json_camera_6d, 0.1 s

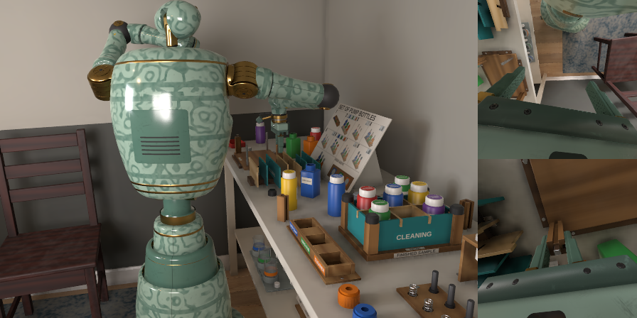R 177 -43 1793, 4 96 27, -18 -26 95, 25. L -187 -235 1637, 4 96 27, -100 1 10, 110. Base. Camera 1325, -4 -96 -27
{"right": {"position": [0.177, -0.043, 1.793], "rotation": [-0.983, 0.088, -0.161, -0.179, -0.256, 0.950], "gripper": 0.025}, "left": {"position": [-0.187, -0.235, 1.637], "rotation": [-0.090, 0.271, -0.958, -0.995, 0.011, 0.097], "gripper": 0.110}, "base": [0.000, 0.000, 0.000]}

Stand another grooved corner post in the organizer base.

{"right": {"position": [0.177, -0.043, 1.793], "rotation": [-0.983, 0.087, -0.162, -0.179, -0.257, 0.950], "gripper": 0.040}, "left": {"position": [-0.187, -0.235, 1.637], "rotation": [-0.090, 0.271, -0.958, -0.995, 0.013, 0.097], "gripper": 0.110}, "base": [0.000, 0.000, 0.000]}
